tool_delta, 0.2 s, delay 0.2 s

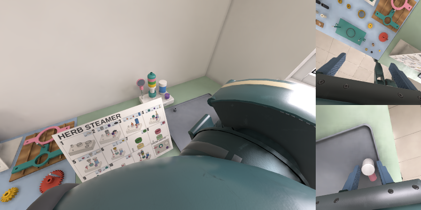R 483 558 397, 0 100 1, 36 1 -93, 42. L -547 143 -32, 0 100 0, 73 0 68, 110. Base. Head -43 46. Camera 590, 0 72 70, 100 0 0

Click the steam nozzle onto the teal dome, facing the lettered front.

R500500500500501500479 L500500500 B500500500
